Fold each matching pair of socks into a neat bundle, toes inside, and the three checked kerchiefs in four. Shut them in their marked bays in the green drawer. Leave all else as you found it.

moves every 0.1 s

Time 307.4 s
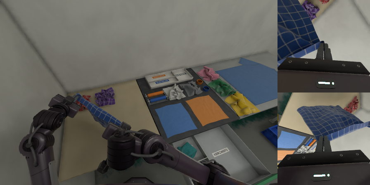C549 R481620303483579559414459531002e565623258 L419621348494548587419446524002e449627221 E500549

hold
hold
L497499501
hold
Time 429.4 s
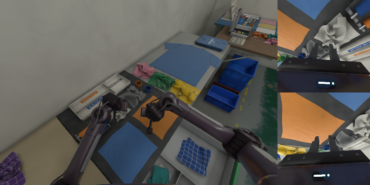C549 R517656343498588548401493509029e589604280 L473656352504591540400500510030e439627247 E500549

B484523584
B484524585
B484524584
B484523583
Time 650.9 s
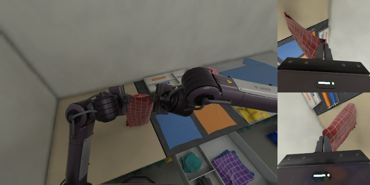C549 R518606338476569569484567427003e609560290 L486606339516566574486428567004e450627248 E500549

B509490455
L503499500500500501500 B511488444
B513486435
B514485430
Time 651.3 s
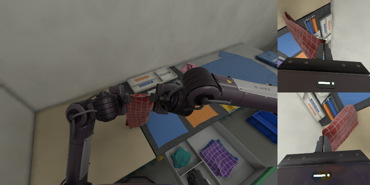C549 R517607338476569568484567427003e608560290 L486606339515566574486428568004e449627248 E500549

B514484428
B514485428
R499498497501500500500 B513486432
B512487439
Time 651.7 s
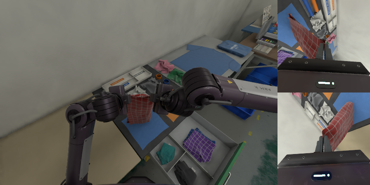C549 R517606338476569569484567428003e607560289 L486606338515566574486428568004e448627248 E500549

R498499498 B510488448
B508491459
B506495472
B503498486
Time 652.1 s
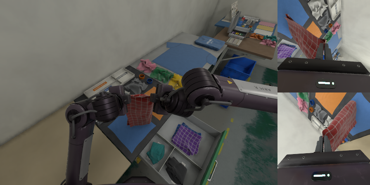C549 R517606338476568569484567428003e606560290 L486606338515566574487428568004e448627248 E500549

B502499493
B504499488
B508498475
B512496463
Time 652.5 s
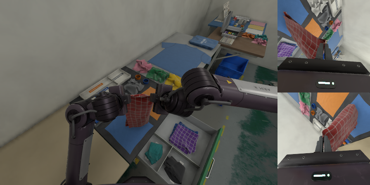C549 R518606338476568569484568428003e609560291 L486606339516566574486427567004e450627249 E500549

B516495452
B519494443
B520493435
L500499497 B522493429
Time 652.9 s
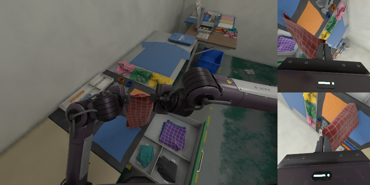C549 R517607338476569569484567428003e608560289 L486606339515566574486428568004e449627248 E500549

B523492426
B524492424
B524492424
B523492426
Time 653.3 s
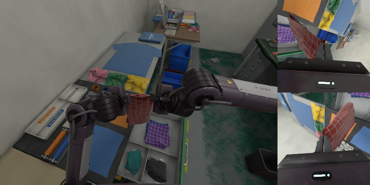C549 R517606338476568569484567428003e608560290 L486606338515566574486428568004e449627248 E500549

B522493432
B520494438
B517495446
B514495455
